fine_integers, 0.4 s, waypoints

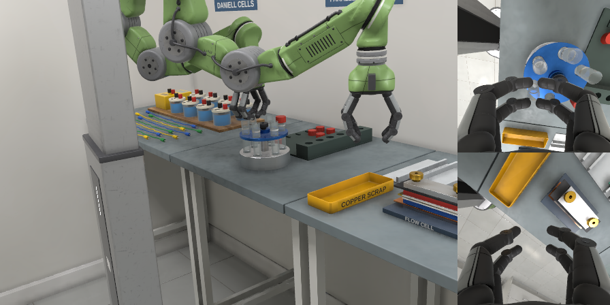R 338 -527 205, 0 0 -100, 79 -61 0, 42, tips 19 -28 146, 18 29 146, -18 29 147, -18 -29 147. L 297 -21 152, 0 0 -100, 94 34 0, 6, tips 18 13 130, 18 -9 130, -18 -12 130, -18 11 129. Base. Camera -345 -1391 508, 36 89 -29, 91 -40 -8
33827,-52741,20521,-28142,-13893,44,4192,1890,-2843,14617,1842,2950,14641,-1842,2939,14679,-1842,-2931,14656,29700,-2118,15162,-18030,-25712,-22,570,1836,1275,13001,1842,-895,12997,-1842,-1172,12975,-1842,1118,12949,0,0,0

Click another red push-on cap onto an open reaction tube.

33795,-52728,20536,-28144,-13894,46,4218,1891,-2774,14612,1842,2952,14660,-1842,2973,14701,-1842,-2901,14650,29730,-2077,17905,-18044,-25706,-29,1993,1836,1869,13110,1842,-1842,13106,-1842,-1689,13073,-1842,1718,13049,15,-18,0
